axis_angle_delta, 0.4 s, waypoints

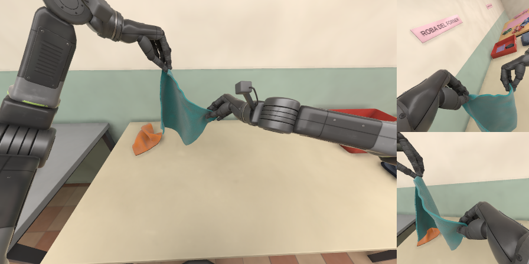R 522 -38 304, 26 72 -65, 96 -10 27, 0, tips 16 41 125, 22 54 126, 4 50 126, -13 47 122, -28 49 109. L 568 98 450, 26 -33 -91, -61 67 -42, 0, tips 15 -40 125, 21 -51 126, 4 -52 126, -13 -47 122, -28 -49 110. Base. Head 0 34. Camera 122 0 549, 78 0 -63, 0 -100 0

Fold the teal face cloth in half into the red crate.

right position: 0.3 -3.0 2.6; rotation: -0.95 -0.28 0.11 14.5; thumb: 0.3 3.7 -1.9; index: -0.2 -2.1 -1.0; middle: 0.1 -1.1 -0.6; ring: 0.0 0.0 0.0; little: 0.0 0.0 0.0
left position: -1.0 1.0 -1.8; rotation: -0.07 0.05 1.00 10.7; thumb: 0.4 -3.5 -1.8; index: -0.2 2.0 -1.0; middle: 0.1 1.0 -0.5; ring: 0.0 0.0 0.0; little: 0.0 0.0 0.0
base: 0.0 0.0 0.0
head: -0.1 0.0
